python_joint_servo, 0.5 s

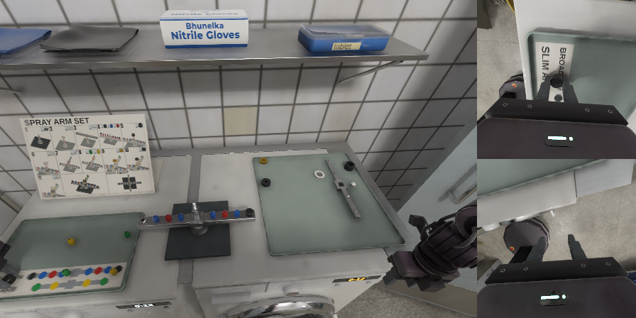R joints 102 81 -123 115 -69 -7 -60, 369 -369 80, 0 0 -100, 4 -100 0, 46. L joints 95 94 -128 70 -59 10 -11, 277 673 20, -1 0 -100, 99 17 -1, 23. Torso joints 810. Base. Camera 141 15 677, 72 8 -69, 11 -99 0
right.servo_j([1.773, 1.408, -2.142, 2.003, -1.209, -0.125, -1.052])
right.gripper.move(0.046)
left.servo_j([1.657, 1.640, -2.228, 1.218, -1.026, 0.180, -0.198])
left.gripper.move(0.023)
torso.move(0.810)
base.move(0.000, 0.000, 0.000)

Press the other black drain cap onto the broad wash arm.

right.servo_j([1.772, 1.406, -2.142, 2.001, -1.208, -0.124, -1.053])
left.servo_j([1.712, 1.695, -2.076, 1.450, -1.203, 0.024, -0.056])
left.gripper.move(0.000)
